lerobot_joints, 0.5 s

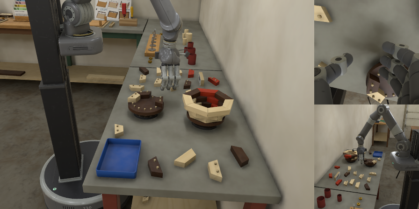R joints 37 32 5 117 -17 38 52, 450 -257 107, -3 -1 -100, 3 -100 1, 55, tips 0 -40 176, 30 38 178, 0 38 178, -30 39 179. Torso joints 864. Base. Camera 153 -1326 610, 20 85 -49, 98 -22 3
{"j1.pos": 37.0, "j2.pos": 31.7, "j3.pos": 5.2, "j4.pos": 117.2, "j5.pos": -17.4, "j6.pos": 38.0, "j7.pos": 52.3, "grip.pos": 36, "thumb_x.pos": 0.0, "thumb_y.pos": -40.1, "thumb_z.pos": 175.6, "index_x.pos": 30.3, "index_y.pos": 38.4, "index_z.pos": 178.2, "middle_x.pos": 0.0, "middle_y.pos": 38.1, "middle_z.pos": 178.0, "ring_x.pos": -30.3, "ring_y.pos": 39.0, "ring_z.pos": 178.6, "t1.pos": 864.1, "forward.pos": 0.0, "left.pos": 0.0, "turn_left.pos": 0.0}

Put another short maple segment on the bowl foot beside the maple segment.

{"j1.pos": 22.2, "j2.pos": 32.6, "j3.pos": -3.2, "j4.pos": 117.7, "j5.pos": -5.8, "j6.pos": 35.6, "j7.pos": 92.6, "grip.pos": 36, "thumb_x.pos": 0.0, "thumb_y.pos": -40.6, "thumb_z.pos": 175.5, "index_x.pos": 30.3, "index_y.pos": 39.1, "index_z.pos": 178.1, "middle_x.pos": 0.0, "middle_y.pos": 38.7, "middle_z.pos": 177.9, "ring_x.pos": -30.3, "ring_y.pos": 39.1, "ring_z.pos": 178.5, "t1.pos": 864.0, "forward.pos": 0.0, "left.pos": 0.0, "turn_left.pos": 0.0}
